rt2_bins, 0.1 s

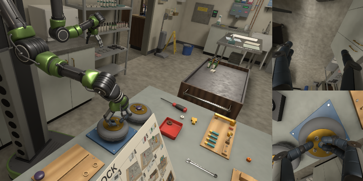R 646 -221 84, 0 -1 -100, -78 -63 1, 18, tips 0 -18 130, 12 17 131, -12 17 130. L 166 550 194, 4 13 -99, -98 17 -1, 126, tips 0 75 145, 12 -74 147, -12 -74 147. Base. Camera 816 -837 648, -14 85 -50, 97 23 12

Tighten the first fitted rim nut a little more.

0 128 128 126 127 129 130 218 128 128 128 128 128 128 128 128 128 128 128 128 128 128 128 0 128 128 128 128 128 128 128 128 128 128 128 128
